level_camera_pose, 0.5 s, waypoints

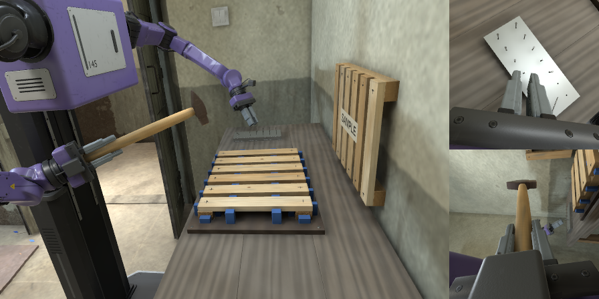R -292 217 649, 88 -23 42, 26 96 -2, 25. L 84 335 1138, 35 81 -46, -80 0 -60, 13. Base. Camera 1193, -4 36 93, 100 10 0
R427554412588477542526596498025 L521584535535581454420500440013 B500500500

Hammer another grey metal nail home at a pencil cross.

R427554412587475542529596499000 L522589532532585458420500440013
